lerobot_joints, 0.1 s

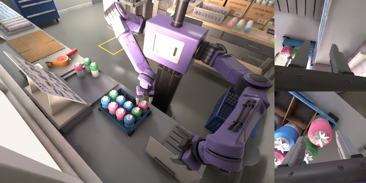R joints 124 -1 52 100 -38 -61 52, 407 47 140, 0 0 -100, -66 75 0, 67. L joints 105 47 77 60 -26 -110 -45, 610 329 271, -2 -33 -95, 100 -6 0, 45. Torso joints 776. Base. Camera 829 268 808, -53 -35 -77, -59 81 5
{"right_j1.pos": 124.0, "right_j2.pos": -0.9, "right_j3.pos": 52.2, "right_j4.pos": 100.1, "right_j5.pos": -38.1, "right_j6.pos": -61.4, "right_j7.pos": 52.0, "right_grip.pos": 72, "left_j1.pos": 105.2, "left_j2.pos": 47.2, "left_j3.pos": 77.1, "left_j4.pos": 60.4, "left_j5.pos": -25.6, "left_j6.pos": -110.5, "left_j7.pos": -44.6, "left_grip.pos": 48, "t1.pos": 775.7, "forward.pos": 0.0, "left.pos": 0.0, "turn_left.pos": 0.0}

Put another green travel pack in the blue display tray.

{"right_j1.pos": 129.2, "right_j2.pos": 6.7, "right_j3.pos": 53.6, "right_j4.pos": 106.1, "right_j5.pos": -35.7, "right_j6.pos": -65.4, "right_j7.pos": 51.3, "right_grip.pos": 80, "left_j1.pos": 105.3, "left_j2.pos": 47.0, "left_j3.pos": 77.0, "left_j4.pos": 60.3, "left_j5.pos": -25.6, "left_j6.pos": -110.6, "left_j7.pos": -44.5, "left_grip.pos": 48, "t1.pos": 774.9, "forward.pos": 0.0, "left.pos": 0.1, "turn_left.pos": 0.0}
